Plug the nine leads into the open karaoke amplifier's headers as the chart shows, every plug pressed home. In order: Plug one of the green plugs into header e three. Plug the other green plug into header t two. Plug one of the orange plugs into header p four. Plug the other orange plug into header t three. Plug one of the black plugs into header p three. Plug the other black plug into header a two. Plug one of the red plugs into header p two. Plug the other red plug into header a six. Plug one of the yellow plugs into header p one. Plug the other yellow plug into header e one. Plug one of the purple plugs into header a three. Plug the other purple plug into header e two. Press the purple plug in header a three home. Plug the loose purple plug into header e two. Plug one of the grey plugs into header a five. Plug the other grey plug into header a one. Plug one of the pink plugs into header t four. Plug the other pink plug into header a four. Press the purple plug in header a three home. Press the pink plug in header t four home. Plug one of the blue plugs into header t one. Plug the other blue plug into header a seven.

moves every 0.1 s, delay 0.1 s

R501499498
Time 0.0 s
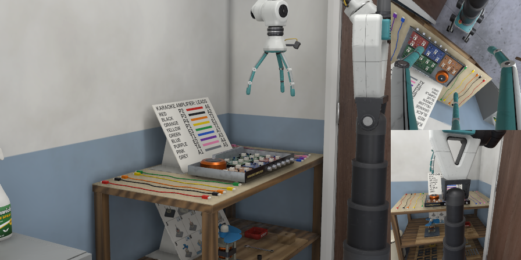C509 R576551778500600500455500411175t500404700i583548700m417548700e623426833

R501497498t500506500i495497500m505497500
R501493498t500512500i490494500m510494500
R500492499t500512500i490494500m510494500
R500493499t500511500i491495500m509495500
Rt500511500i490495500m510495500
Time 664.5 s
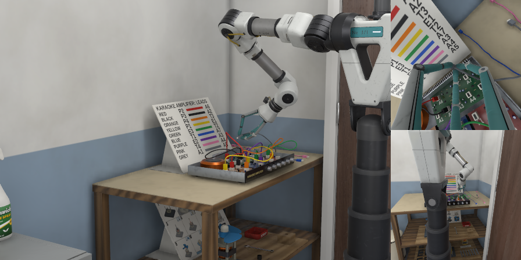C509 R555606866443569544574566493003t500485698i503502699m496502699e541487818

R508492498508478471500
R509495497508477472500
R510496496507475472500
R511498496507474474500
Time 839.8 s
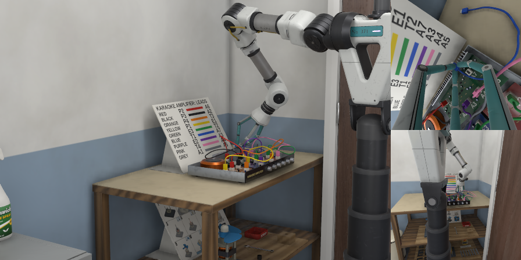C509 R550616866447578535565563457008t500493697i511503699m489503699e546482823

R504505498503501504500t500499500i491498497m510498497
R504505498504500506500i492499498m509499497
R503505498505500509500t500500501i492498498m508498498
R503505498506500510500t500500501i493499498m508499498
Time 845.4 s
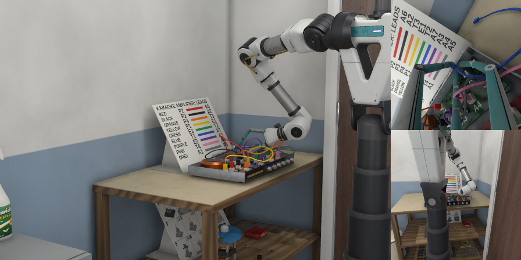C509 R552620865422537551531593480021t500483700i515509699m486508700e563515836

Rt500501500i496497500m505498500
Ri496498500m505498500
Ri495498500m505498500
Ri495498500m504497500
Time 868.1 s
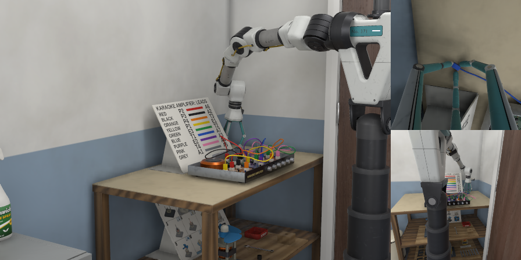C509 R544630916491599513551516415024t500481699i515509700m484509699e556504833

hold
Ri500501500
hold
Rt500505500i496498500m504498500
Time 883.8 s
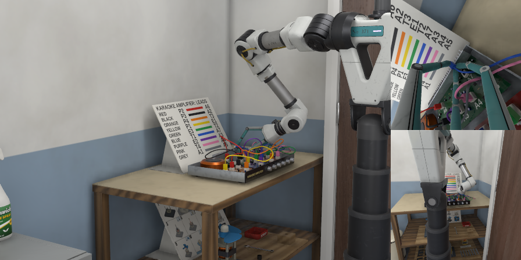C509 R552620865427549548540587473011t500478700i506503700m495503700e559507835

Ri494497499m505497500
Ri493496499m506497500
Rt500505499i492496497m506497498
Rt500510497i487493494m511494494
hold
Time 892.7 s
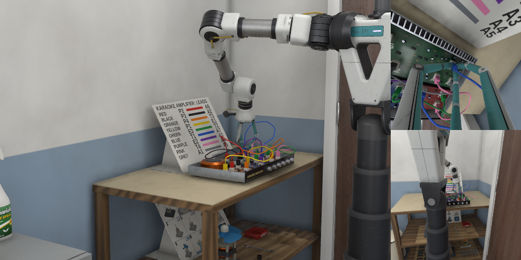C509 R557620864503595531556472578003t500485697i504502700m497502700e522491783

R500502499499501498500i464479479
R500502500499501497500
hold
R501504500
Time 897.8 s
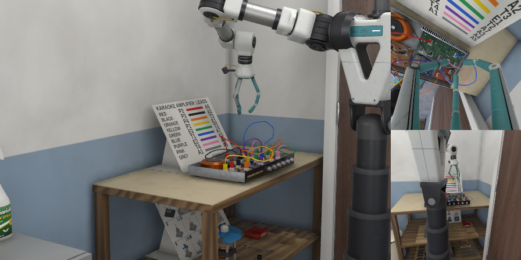C509 R554574851499598520557484581045t500471700i525514700m475514700e523470759

R508479492
R505488496
hold
hold
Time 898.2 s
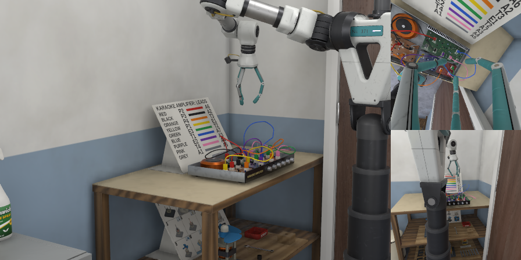C509 R556565848499598520557484581055t500466700i529517700m471517700e524467755

hold
hold
hold
hold
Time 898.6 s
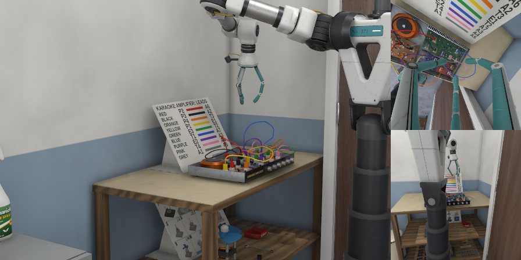C509 R557565848499598520557484581055t500466700i529517700m470517700e524466754

hold
hold
hold
hold
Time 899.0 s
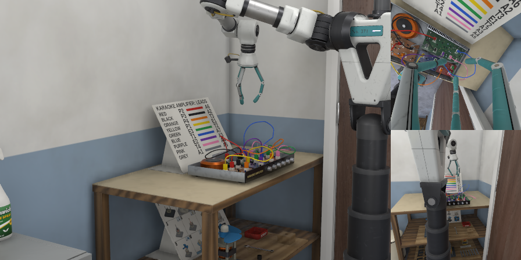C509 R556565848499598520557484581055t500466700i529517700m470517700e524467755

R502498499
hold
hold
hold
R502499500
done
